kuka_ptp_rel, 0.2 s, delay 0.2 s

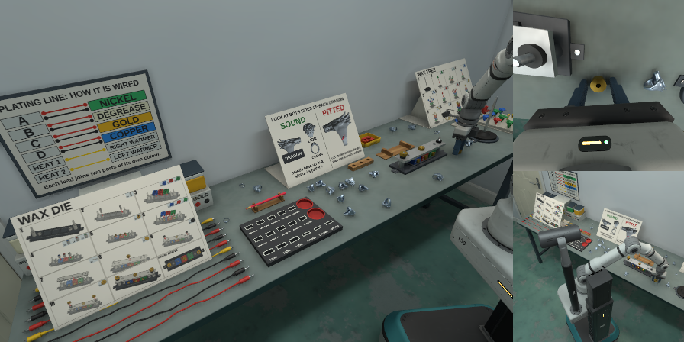R joints 111 47 90 0 43 -59, -154 -561 16, 0 -1 -100, -79 -61 1, 42. Torso joints 466. Base. Camera 723 513 670, 1 -85 -53, -100 4 -9

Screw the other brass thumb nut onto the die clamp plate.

GRIP(18.0)
